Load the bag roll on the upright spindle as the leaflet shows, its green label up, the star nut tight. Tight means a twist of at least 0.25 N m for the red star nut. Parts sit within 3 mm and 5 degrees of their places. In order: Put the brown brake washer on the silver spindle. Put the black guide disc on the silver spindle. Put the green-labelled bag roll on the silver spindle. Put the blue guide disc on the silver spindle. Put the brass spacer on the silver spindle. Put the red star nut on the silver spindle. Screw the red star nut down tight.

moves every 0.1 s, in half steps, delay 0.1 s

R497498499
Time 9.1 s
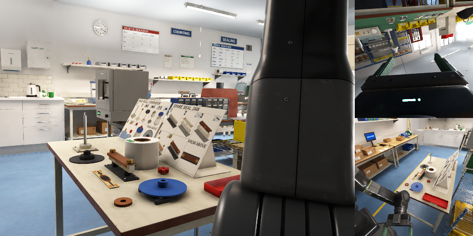C507 R614516366585514449553487584110e539439342

B501503498
B503509494
B507518488
B510528481
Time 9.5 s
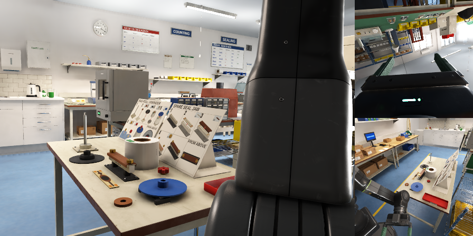C507 R612516364584514447555487583110e536439342

B514537475
B517544470
B519550466
R500500500 B521555463
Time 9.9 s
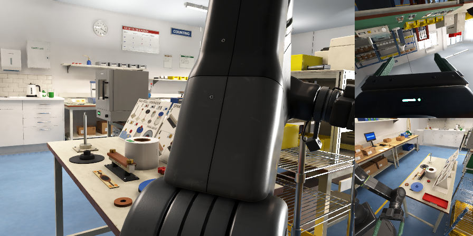C507 R598516357579514440562487578110e521439341

B523559460
B524561458
B525562457
B525562458
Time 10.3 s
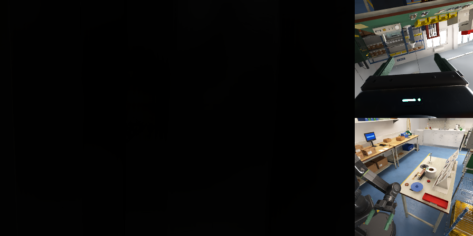C507 R577516349570514430571487569110e499439344

B524561459
B522558461
B520553463
B518547467
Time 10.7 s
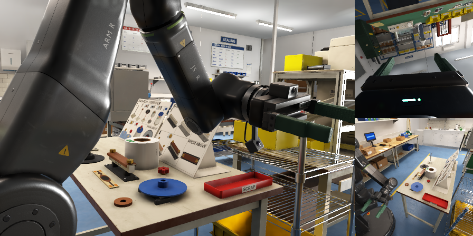C507 R557516344561514422579487560110e479439348

B516541472
B513533478
B509525483
B505516489
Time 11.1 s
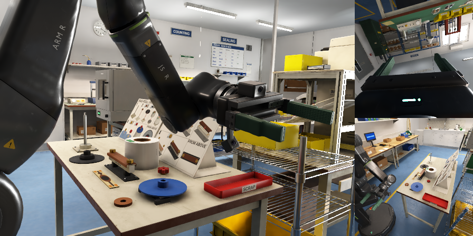C507 R544516343556514418583487554110e467439352

B503507495
B503505496
B506511492
B510520486
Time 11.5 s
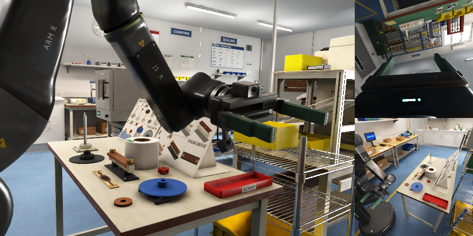C507 R542516342554515417584487552110e464439353

B515529480
B520537474
B524543468
B527548464
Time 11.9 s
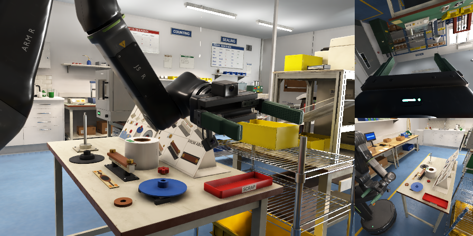C507 R529516344547514413588487546110e453439361

B529553462
B531556459
B533558457
B533558457
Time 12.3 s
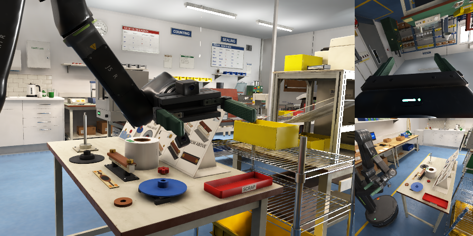C507 R510516347536514408593487535110e436439374

B533557458
B531555459
B529552462
B526548465
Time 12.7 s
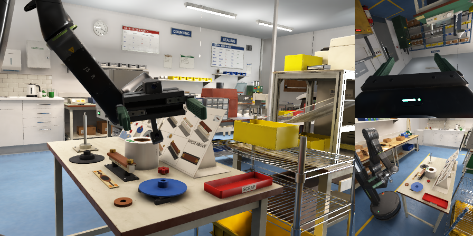C507 R492516354524514404596487523110e422439389

B523542469
B519535474
B515528480
B511520486
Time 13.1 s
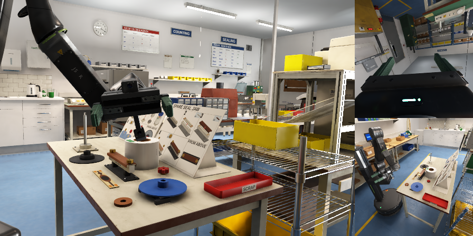C507 R480516360517514402598487515110e413439400

B506511493
hold
hold
hold
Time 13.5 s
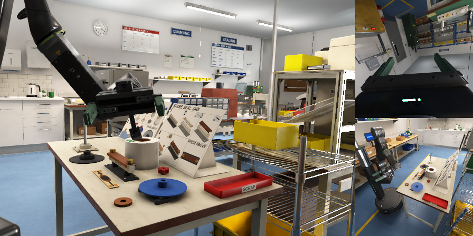C507 R479516361515514402598487513110e412439403

hold
hold
R494522500513504502468
R489548498528510501500
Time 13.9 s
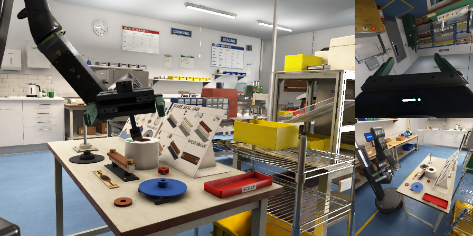C507 R478518361514518403598487512110e412439403

R487570505542514500500
R486584513555516500500
R486588528561516498500
R491584541561516494500
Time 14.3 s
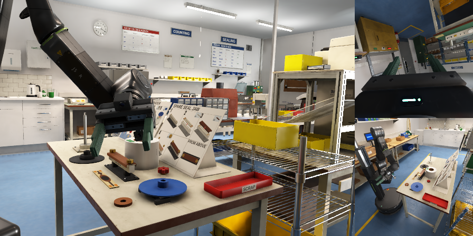C507 R476536363503553415599485495078e411439402

R496578556562518489500
R504570566561518487500
R511560576561516486500
R518548583559516482500
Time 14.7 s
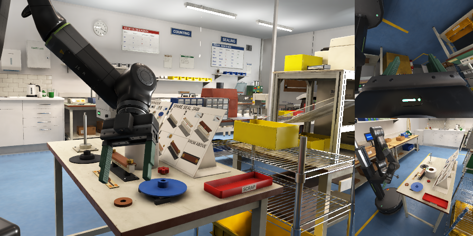C507 R477552378501585448595483474078e411439401

R527534586559518480500
R534524588558520478500
R542512591555520475500
R548500591554522473500
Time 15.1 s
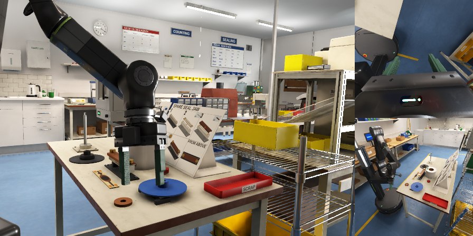C507 R485558397512598486587483453078e409438401

R553486587554524471500
R558474582552524472500
R564462575551526470500
R567454566548528469500
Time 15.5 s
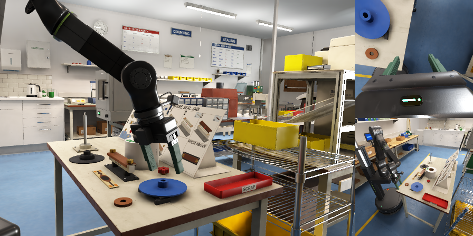C507 R498553415535592520572488432078e408438400

R563446554545528470500
R560442545542528473500
R546452531531522479500
R531466517521516487500
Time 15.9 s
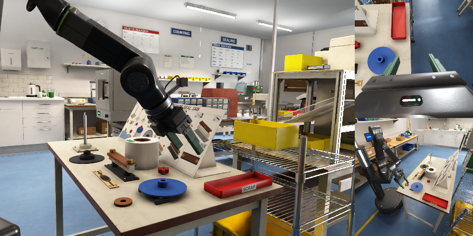C507 R512543425557574535555497416078e407437399

R513482506511508494500
R501494502503502497500
R498498501
hold
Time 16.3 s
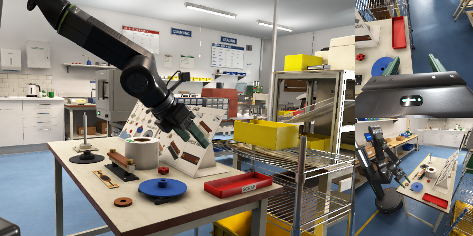C507 R514540426561571536551500414078e407437399

hold
hold
R496498499
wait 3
B501502499
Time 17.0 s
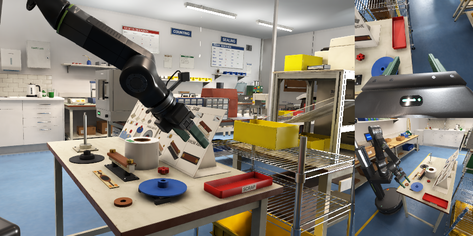C507 R513540426561571536551500414078e407437399

B502509494
B505518488
B508528481
B510536476
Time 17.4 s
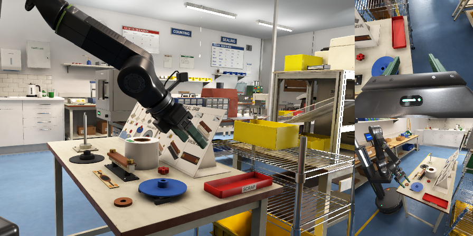C507 R511540426562571535549500413078e402437403

B512544471
B515550466
B517556462
R499500503 B518560459
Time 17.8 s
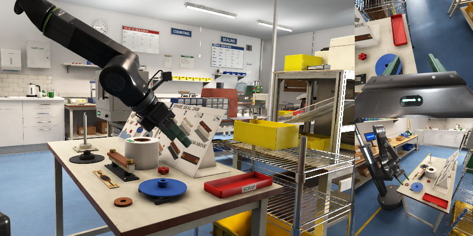C507 R500540427565571529541500409078e389437415

B519563457
B520564456
B520564456
B519563457
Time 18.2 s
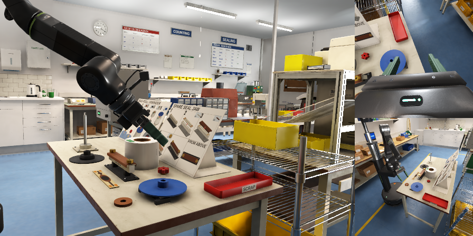C507 R486540431568571520528500404078e375437434

B518560459
B516556462
B515551466
B513544471
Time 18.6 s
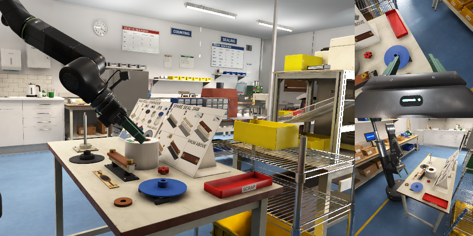C507 R474540436570571511516500401078e364437451

B511537476
B508528481
B505519487
B502509493
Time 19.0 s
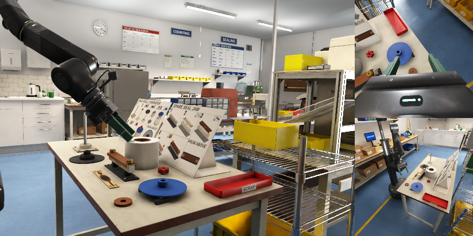C507 R467540440570571506509500400078e359437461

hold
hold
hold
hold
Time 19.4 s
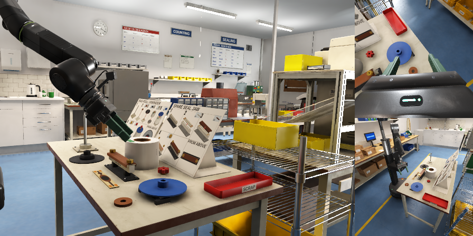C507 R467540439570571506509500400078e359437461

hold
R498502501
R498512501e500512500
R498524501e498526501
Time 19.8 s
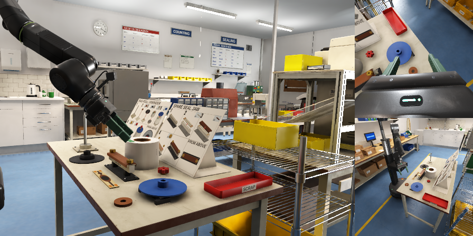C507 R467542439570571506509500400078e360438461

R498534501e498538501
R498542501e502542499
R498550501e506544498
R499548503e504542499
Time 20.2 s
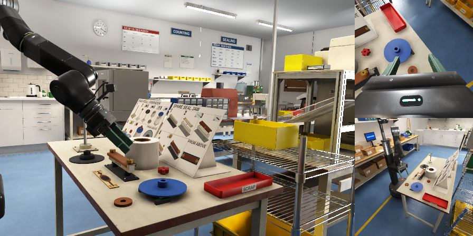C507 R467552439570571506509500400078e360447461

R497542503e500542500
R496538501e498540501
R498538501e500540500
R498536501e500540500
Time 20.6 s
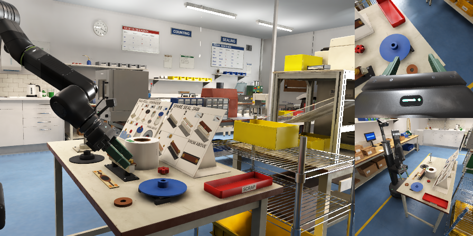C507 R467561439570571506509500400078e360456461

R498536501e498540501
R498538501e498540501
R498540501e500542500
R498540501e500542500
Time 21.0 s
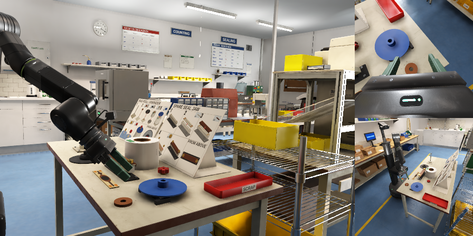C507 R467570439570571506509500400078e360465461

R498538501e500542500
R498538501e500540500
R499538503e500540500
R499532503e496538501
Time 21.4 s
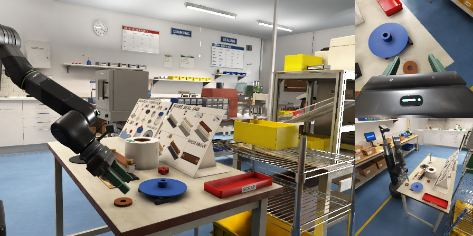C507 R467579439570571506509500400078e360474461

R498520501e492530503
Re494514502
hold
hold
